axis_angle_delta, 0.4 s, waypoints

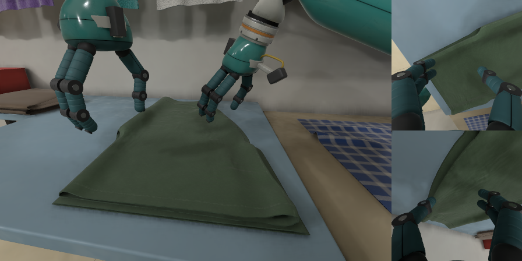R 567 -131 834, 33 24 -92, -58 81 1, 80, tips 0 -49 145, 12 48 146, -12 48 147. L 475 69 863, 0 0 -100, 77 -64 0, 80, tips 0 49 145, 12 -48 147, -12 -48 147. Base. Head -8 23. Camera 187 -14 945, 91 -14 -39, -15 -99 0

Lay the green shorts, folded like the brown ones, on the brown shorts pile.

right position: 0.0 0.1 0.0; rotation: -0.99 0.02 -0.11 0.1; gripper: 8.0; thumb: 0.0 0.0 0.0; index: 0.0 -0.1 0.0; middle: 0.0 0.0 0.0
left position: 0.0 0.1 0.0; rotation: -0.97 -0.22 0.06 0.1; gripper: 8.0; thumb: 0.0 0.0 0.0; index: 0.0 0.0 0.0; middle: 0.0 0.0 0.0
base: 1.9 5.9 -7.6
